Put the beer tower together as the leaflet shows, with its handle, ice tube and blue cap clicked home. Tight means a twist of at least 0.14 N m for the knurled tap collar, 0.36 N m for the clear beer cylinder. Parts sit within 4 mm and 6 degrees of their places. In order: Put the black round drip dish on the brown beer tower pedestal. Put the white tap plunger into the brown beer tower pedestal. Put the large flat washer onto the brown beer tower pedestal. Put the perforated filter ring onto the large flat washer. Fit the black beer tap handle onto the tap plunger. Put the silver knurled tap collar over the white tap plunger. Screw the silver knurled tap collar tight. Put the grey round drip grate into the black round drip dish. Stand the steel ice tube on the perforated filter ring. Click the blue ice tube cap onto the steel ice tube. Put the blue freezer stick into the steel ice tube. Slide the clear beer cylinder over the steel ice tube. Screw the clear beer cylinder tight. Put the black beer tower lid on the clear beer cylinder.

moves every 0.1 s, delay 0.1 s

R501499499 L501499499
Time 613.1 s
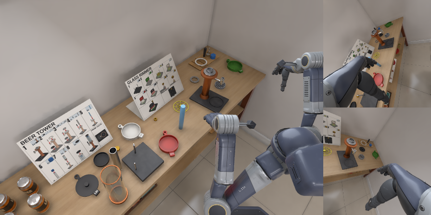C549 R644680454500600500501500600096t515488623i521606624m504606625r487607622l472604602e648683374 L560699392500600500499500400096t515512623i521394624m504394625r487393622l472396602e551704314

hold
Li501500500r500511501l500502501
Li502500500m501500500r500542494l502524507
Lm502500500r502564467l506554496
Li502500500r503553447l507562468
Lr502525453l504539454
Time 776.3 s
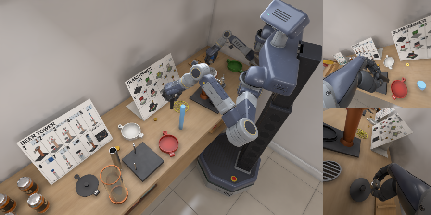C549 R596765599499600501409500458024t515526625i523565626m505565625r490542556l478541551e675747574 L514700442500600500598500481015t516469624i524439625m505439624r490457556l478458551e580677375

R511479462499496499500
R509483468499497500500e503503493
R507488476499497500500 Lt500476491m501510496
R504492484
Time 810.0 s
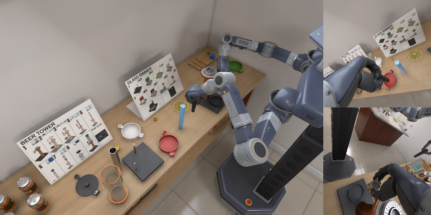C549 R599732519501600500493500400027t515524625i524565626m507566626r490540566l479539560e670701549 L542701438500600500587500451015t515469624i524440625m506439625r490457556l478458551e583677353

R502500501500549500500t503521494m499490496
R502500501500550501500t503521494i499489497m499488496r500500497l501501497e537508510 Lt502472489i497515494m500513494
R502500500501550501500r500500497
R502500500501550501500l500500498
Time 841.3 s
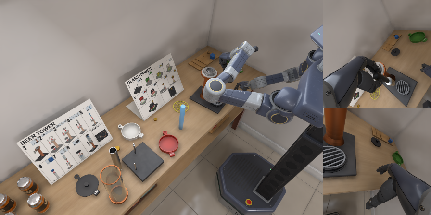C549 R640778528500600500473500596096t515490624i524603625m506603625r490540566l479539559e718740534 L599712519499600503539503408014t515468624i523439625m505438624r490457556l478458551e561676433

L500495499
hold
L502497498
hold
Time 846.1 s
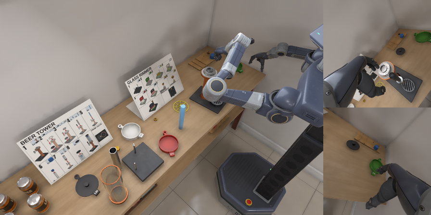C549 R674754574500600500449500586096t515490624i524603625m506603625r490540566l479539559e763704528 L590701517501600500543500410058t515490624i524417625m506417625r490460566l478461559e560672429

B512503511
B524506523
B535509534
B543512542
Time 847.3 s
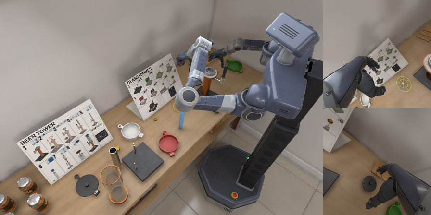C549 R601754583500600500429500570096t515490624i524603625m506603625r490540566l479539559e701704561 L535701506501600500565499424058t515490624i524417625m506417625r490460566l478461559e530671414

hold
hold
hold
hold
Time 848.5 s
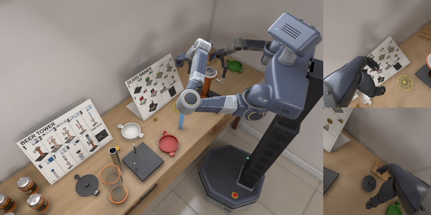C549 R602754583499600500429500570096t515490624i524603625m506603625r490540566l479539559e701704561 L532702502500600500567500426058t515490624i524417625m506417625r490460566l478461559e530673411

L471508463500492500500e504508464
L469508461500492500500e506510462
L468508460500492500500
L467509460500491500500
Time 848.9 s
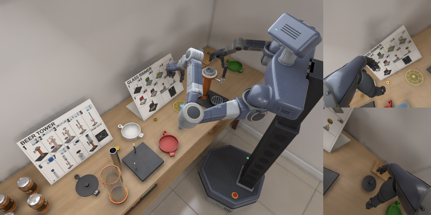C549 R603753583499600500429500570096t515490624i524603625m506603625r490540566l479539559e701704561 L519706486500600500576500435058t515490624i524417625m506417625r490460566l478461559e531677395

L467509460500491500500e511510468
L468508460500492500500
L468508461500492501500
L468509461500491501500
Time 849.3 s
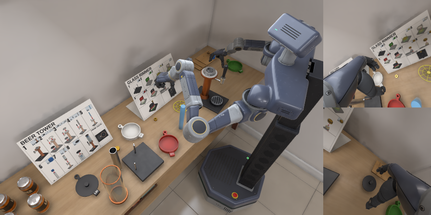C549 R602754583499600500429500570096t515490624i524603625m506603625r490540566l479539559e701704561 L504710469501600500584500445058t515490624i524417625m506417625r490460566l478461559e536682381

L468509460500491500500e512507480
L468509461500492500500e512505481
L468510461500492500500e511507484
L469510461500491501500e509507488
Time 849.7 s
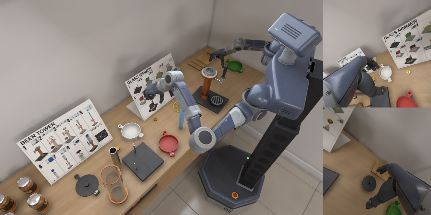C549 R602754583500600500429500570096t515490624i524603625m506603625r490540566l479539559e701704561 L489714452501600500590500456058t515490624i524417625m506417625r490460566l478461559e542686371

L468509461499491501500e508508490
L468510461499491500500e506507493
L469510461500492500500e506504493
L469510460500492501500
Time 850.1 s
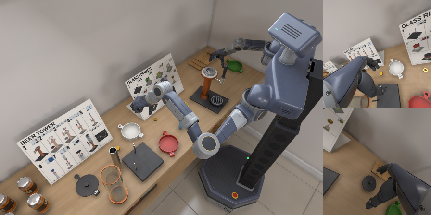C549 R602754583500600500429500570096t515490624i524603625m506603625r490540566l479539559e701704561 L475719434501600500595499469058t515490624i524417625m506417625r490460566l478461559e545689366

L468509461500491501500
L468509461500491501500
L468508462500492501500e497499503
L468507461500491500500
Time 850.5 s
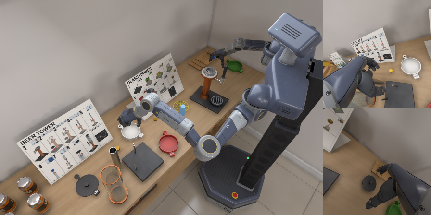C549 R602754583500600500429500570096t515490624i524603625m506603625r490540566l479539559e701704561 L460724417500600500598500481058t515490624i524417625m506417625r490460566l478461559e547692365

L469506461500491501500
L469507463500492501500
L472508466499493501500
L477509472499493501500
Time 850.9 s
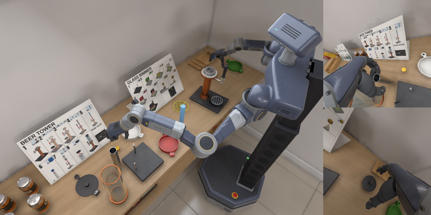C549 R602753583500600500429500570096t515490624i524603625m506603625r490540566l479539559e701704561 L446727400501600500600499494058t515490624i524417625m506417625r490460566l478461559e544691369

L485509481500495501500e493498509
L492508489500497501500
L497504495
L500501499
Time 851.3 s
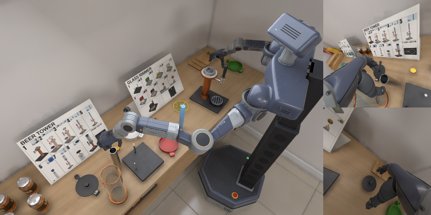C549 R602754583500600500429500570096t515490624i524603625m506603625r490540566l479539559e701704561 L440731393500600500600500500058t515490624i524417625m506417625r490460566l478461559e541691373

hold
hold
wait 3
L502499501
hold
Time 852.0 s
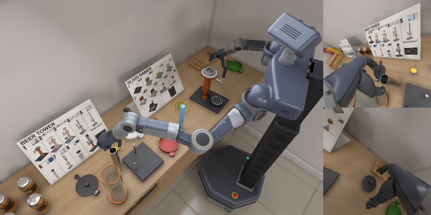C549 R602753583500600500429500570096t515490624i524603625m506603625r490540566l479539559e701704561 L439732393500600500600500500058t515490624i524417625m506417625r490460566l478461559e541691373

hold
hold
L500507500
L500515500
L500520500
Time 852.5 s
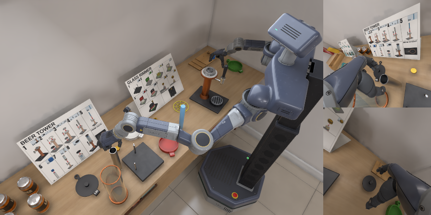C549 R602753583500600500429500570096t515490624i524603625m506603625r490540566l479539559e701704561 L439733393500600500600500500058t515490624i524417625m506417625r490460566l478461559e541692373

L500521500500499500500
L500520500
L501519500
L501515500
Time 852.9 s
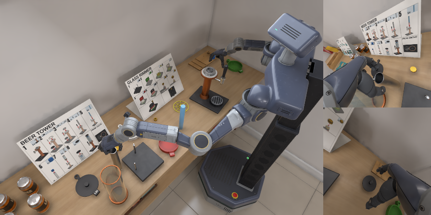C549 R602753583500600500429500570096t515490624i524603625m506603625r490540566l479539559e701704561 L439742393500600500600500501058t515490624i524417625m506417625r490460566l478461559e541697374

L502512500
L501506500
hold
hold
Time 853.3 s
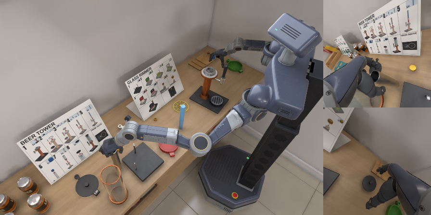C549 R602753583500600500429500570096t515490624i524603625m506603625r490540566l479539559e701704561 L439748393500600500600500501058t515490624i524417625m506417625r490460566l478461559e542700374

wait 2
Lt500494500i500505500m500505500
hold
Lt500494500i500505500m500505500
Lt500496500i500505500m500505500
Lt500496500i500505500m500505500
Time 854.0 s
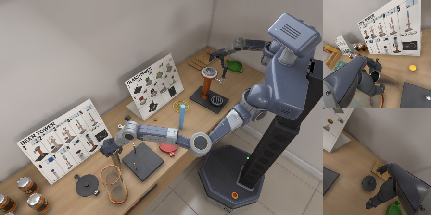C549 R602754583500600500429500570096t515490624i524603625m506603625r490540566l479539559e701704561 L439748393500600500600500501048t515485624i524422625m506421625r490460566l478461559e541700374

Li500505500m500505500
Lt500497500i500505500m500505500
Lt500496500i500505500m500505500
Li500505500m500505500
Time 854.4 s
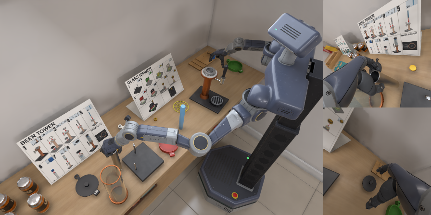C549 R602754583500600500429500570096t515490624i524603625m506603625r490540566l479539559e701704561 L439748393500600500600500501038t515481624i524428625m506427625r490460566l478461559e541700374

Lt500496500i500505500m500505500
Lt500501500i500505500m500500499
Lt500499500i500501500m500501499
Lt501486497i499505498m500507497r500500499
Lt502472493i498510497m500513496r500500497l501500497
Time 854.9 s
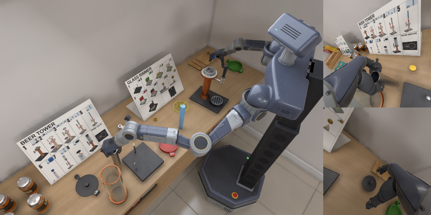C549 R602754583500600500429500570096t515490624i524603625m506603625r490540566l479539559e701704561 L439748393500600500600500501034t515481624i524433626m506430625r490460566l478461559e541700374

Li498511497
Li499511497m499513496r500500497
Lm499514495r500500497l501500498
Li499512497l500500498
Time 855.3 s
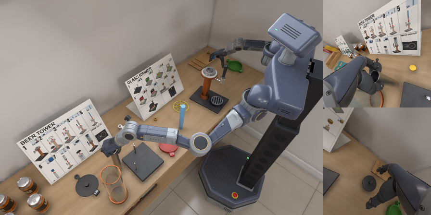C549 R602754583500600500429500570096t515490624i524603625m506603625r490540566l479539559e701704561 L439748393500600500600500501030t516477624i524434625m506431625r490460562l479461556e541700374

Li498511497r500500497l500500498
Lr500500497l500500498
hold
L501494500r500499498l500499498
L501485500
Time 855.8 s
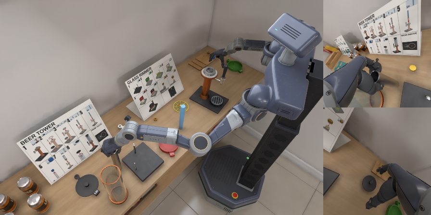C549 R602754583500600500429500570096t515490624i524603625m506603625r490540566l479539559e701704561 L439748393500600500600500501029t516477624i524434625m506431625r490460559l479461553e541700374

L502475501500501500500t501474492i498511497m500514495r499499498e498485498
L504468502500502500500t501472491i498512496m500515494l500499499
L509464507500504500500t502469489i498514495m500517493r499499499
L515460514500507500500t502466488i498516495m500518493l500499499
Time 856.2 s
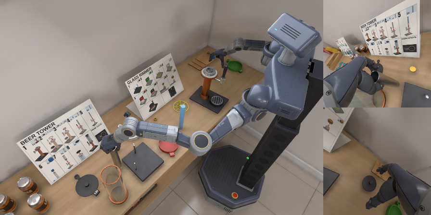C549 R602753583500600500429500570096t515490624i524603625m506603625r490540566l479539559e701704561 L439739393500600500600500500029t516477624i523434625m506431625r490459557l478459552e541695373

L521459520500509500500r500498499
L525460524500510500500e506486490
L528462527500510500500t503466487e505484491
L530465530500510499500e505485493
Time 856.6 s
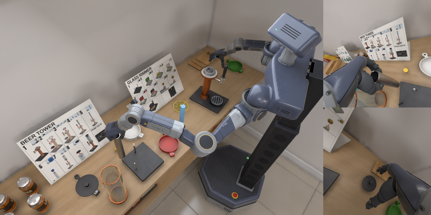C549 R602753583500600500429500570096t515490624i524603625m506603625r490540566l479539559e701704561 L447722401500600500599500487029t515477624i524435625m507431625r490457556l478458551e544689369

L531468532501509499500e503489496
L532469533501509500500e501488498
L533471534500510499500e500488500
L533473535500510499500e499488502
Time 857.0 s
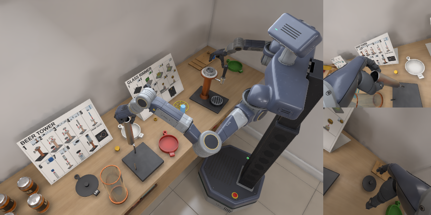C549 R602753583500600500429500570096t515490624i524603625m506603625r490540566l479539559e701704561 L460708415500600500596500473029t515476624i524434625m507431625r490457556l478458551e546684366

L534477536501510500500m499519492e498490503
L535478536500510500500e497491505
L535479537500510499500e495489508
L535482538500510499500e494490509
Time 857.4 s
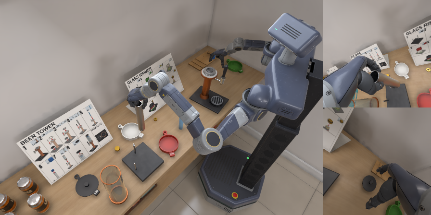C549 R602754583500600500429500570096t515490624i524603625m506603625r490540566l479539559e701704561 L475697431499600500591500459028t515476624i524434625m506431625r490457556l478458551e546679366

L535484537501510500500e493490511
L536486538501511500500e493492511
L537488538500511499500e490494516
L537489539500510499500e485502523
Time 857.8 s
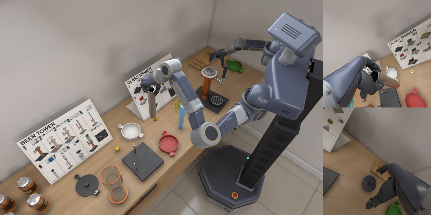C549 R602754583500600500429500570096t515490624i524603625m506603625r490540566l479539559e701704561 L490691448500600500584500445028t515476624i524434625m506431625r490457556l478458551e543675370

L536491538500510500500
L536492538500510500500
L537492538500510500500
L537492539501510500500
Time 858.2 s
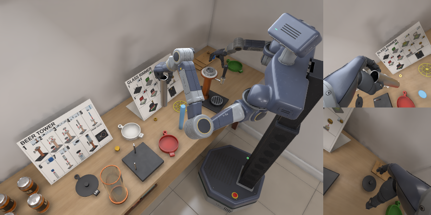C549 R602754583500600500429500570096t515490624i524603625m506603625r490540566l479539559e701704561 L506687465500600500574500433028t515476624i524434625m506431625r490457556l478458551e537674380

L537493539501510500500
L536494538500510499500
L536494538500511499500
L537494538500511500500
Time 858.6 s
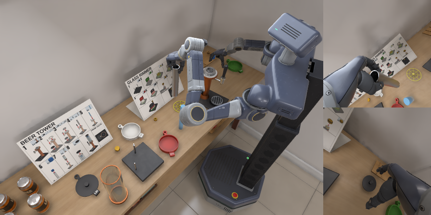C549 R602754583500600500429500570096t515490624i524603625m506603625r490540566l479539559e701704561 L522684483500600500563500422028t515476624i524434625m506431625r490457556l478458551e533671394

L537494538500510500500
L537493538501510500500
L537493537501510500500
L537492537501510500500
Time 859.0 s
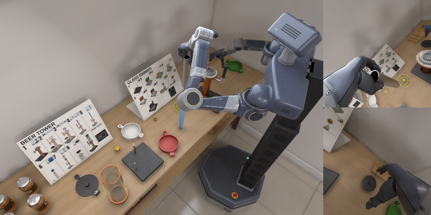C549 R602754583500600500429500570096t515490624i524603625m506603625r490540566l479539559e701704561 L538682501500600500549499413028t515476624i524434625m506431625r490457556l478458551e531667411

L537491537500510500500
L537491536500511500500t504467488m499520492
L538491536501511500500e512491539
L538492535501510500500e515490538
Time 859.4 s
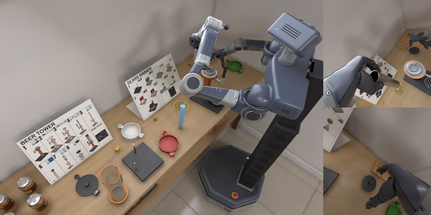C549 R603754583500600500429500570096t515490624i524603625m506603625r490540566l479539559e701704561 L554678518500600499535499406028t515476624i524434625m506431625r490457556l478458551e534663430

L537493532501510500500e516493535
L534496527501510500500e515497531
L528499519501508500500e512500523
L520503510501506500500e507502514
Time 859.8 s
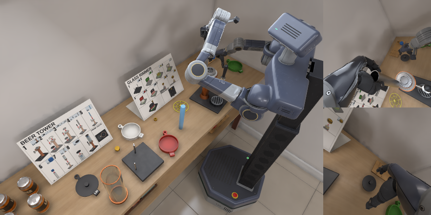C549 R603754583499600500429500570096t515490624i524603625m506603625r490540566l479539559e701704561 L570676533500600499520499402028t517476624i524434625m505432625r490457556l478458551e541660446

L512503504501504500500
L505501500
hold
hold
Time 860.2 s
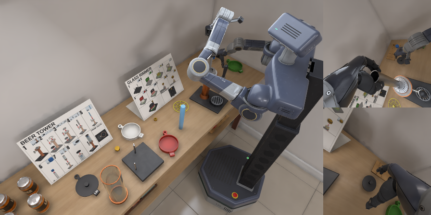C549 R602754583499600500429500570096t515490624i524603625m506603625r490540566l479539559e701704561 L576677536500600500514500401028t517476624i524434625m505432625r490457556l478458551e543661450

Lt501467488
hold
hold
hold
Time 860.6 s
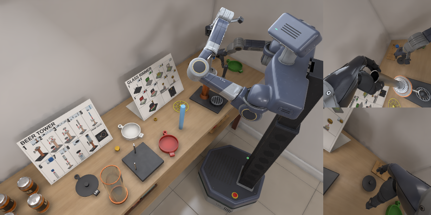C549 R603754583499600500429500570096t515490624i524603625m506603625r490540566l479539559e701704561 L576677536500600500514500401028t517476624i524434625m505432625r490457556l478458551e542661450

hold
L500499496
hold
L500499497
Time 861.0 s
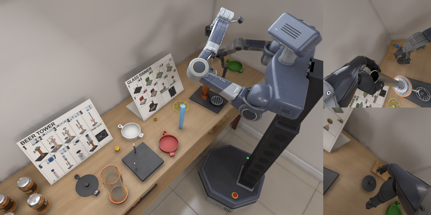C549 R603754583499600500429500570096t515490624i524603625m506603625r490540566l479539559e701704561 L576677536500600500514500401028t517476624i524434625m505432625r490457556l478458551e542661449

hold
Lt500467488
L501499497
L504500491504500501500
L507502483509500501500
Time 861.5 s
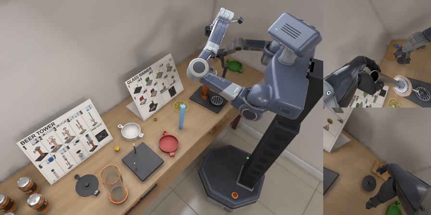C549 R603754583499600500429500570096t515490624i524603625m506603625r490540566l479539559e701704561 L576678536500600500514500401028t515476624i524435625m505431625r490457556l478458551e542661449

L509503477512500502500
L510503475512500502500
L509503480510500502500
L507504486507500501500
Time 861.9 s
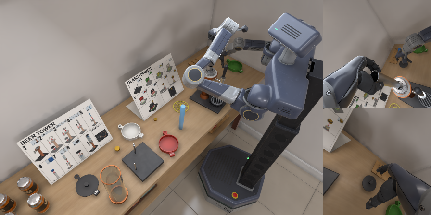C549 R602754583499600500429500570096t515490624i524603625m506603625r490540566l479539559e701704561 L579679528497599516513516402028t515476624i524435625m505431626r490457556l478458551e536665440

L505505493e496504492
L502506496e498502496
L501505495e498502496
L501502493
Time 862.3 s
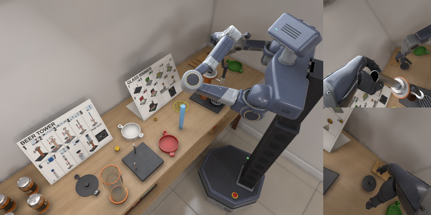C549 R603754583499600500429500570096t515490624i524603625m506603625r490540566l479539559e701704561 L581682525496597522513523403028t515476624i524435625m505431626r490457556l478458551e534667436

L501500492
L501499495499500500500
L500499503495500499500
L499499512491500499500
